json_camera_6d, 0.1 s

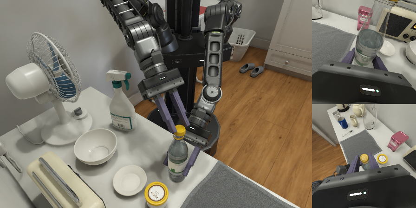R 60 57 560, 40 92 -3, -85 35 -38, 30. L 63 197 661, -46 87 -19, -82 -34 46, 57. Camera 1437, -4 -77 -64
{"right": {"position": [0.060, 0.057, 0.560], "rotation": [0.338, -0.180, -0.924, -0.854, 0.355, -0.381], "gripper": 0.030}, "left": {"position": [0.063, 0.197, 0.661], "rotation": [-0.336, -0.367, -0.867, -0.819, -0.340, 0.462], "gripper": 0.057}}

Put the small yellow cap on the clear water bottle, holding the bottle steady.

{"right": {"position": [0.060, 0.057, 0.560], "rotation": [0.336, -0.176, -0.925, -0.853, 0.358, -0.378], "gripper": 0.025}, "left": {"position": [0.064, 0.198, 0.661], "rotation": [-0.336, -0.368, -0.867, -0.819, -0.339, 0.462], "gripper": 0.052}}
